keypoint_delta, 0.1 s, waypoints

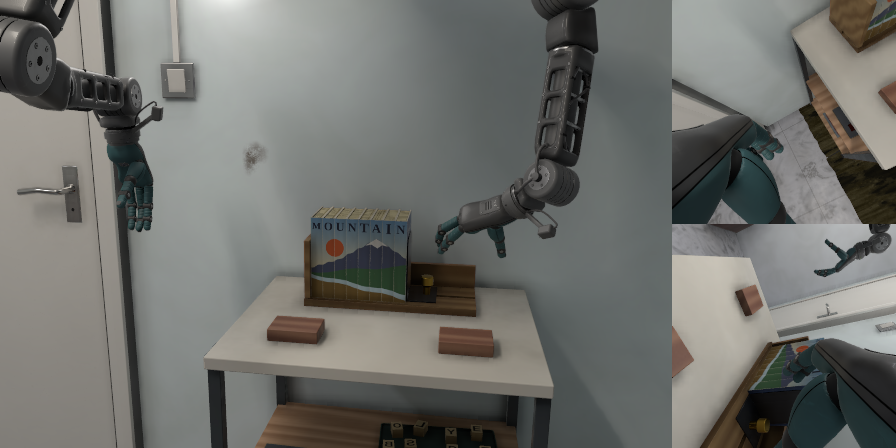R 267 338 1228, -1 79 62, -99 -9 11, 96, tips 15 -12 123, 24 106 124, 6 107 125, -10 40 66. L -388 261 1206, -1 83 -56, -9 -56 -83, 96, tips 15 12 123, 21 -106 124, 4 -106 125, -13 -107 122. Base. Camera 507, 0 23 97, 100 0 0

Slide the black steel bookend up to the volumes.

R498484474499494508498494505t500500500i500500500m500500500r500500500 L500499501500502500499501501t500500500r500500500 B500500500
